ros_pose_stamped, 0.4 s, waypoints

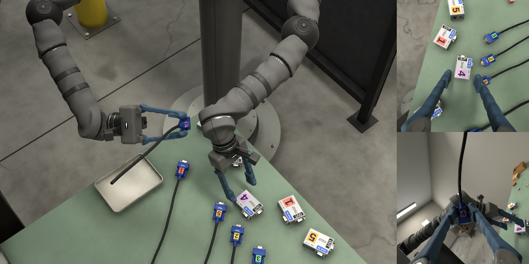R 631 -126 282, 22 94 27, 77 1 -64, 29. L 710 28 72, 29 24 -93, 65 -76 0, 59. Camera 1435 -48 1538, -53 -2 -85, 2 100 -4
right_pose: {position: {x: 0.6313, y: -0.1258, z: 0.2821}, orientation: {x: -0.575, y: -0.183, z: -0.408, w: 0.685}}
right_gripper: {position: 0.0294}
left_pose: {position: {x: 0.7099, y: 0.0283, z: 0.0722}, orientation: {x: -0.919, y: -0.343, z: -0.180, w: 0.066}}
left_gripper: {position: 0.0595}

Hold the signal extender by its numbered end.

right_pose: {position: {x: 0.6314, y: -0.1257, z: 0.2823}, orientation: {x: -0.575, y: -0.183, z: -0.408, w: 0.685}}
right_gripper: {position: 0.0002}
left_pose: {position: {x: 0.7129, y: 0.0304, z: 0.0532}, orientation: {x: -0.919, y: -0.343, z: -0.180, w: 0.066}}
